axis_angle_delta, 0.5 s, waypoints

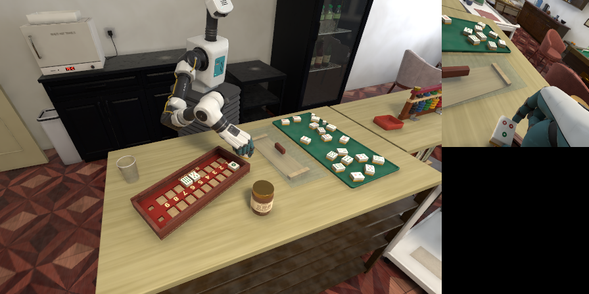R 581 -423 84, 8 20 -98, 98 16 11, 21, tips 15 22 125, 15 71 125, 7 45 62, -10 42 56, -22 41 51. Base. Camera 952 -983 611, -53 61 -60, 77 64 -3

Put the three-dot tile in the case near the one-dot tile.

position: -3.1 -10.6 -2.0; rotation: 0.01 -0.06 -1.00 13.0; gripper: 0.5; thumb: 0.1 1.5 -0.3; index: 0.3 -1.4 -0.3; middle: 0.0 0.0 0.0; ring: 0.0 0.0 0.0; little: 0.1 -0.1 0.1
base: 0.0 0.0 0.0
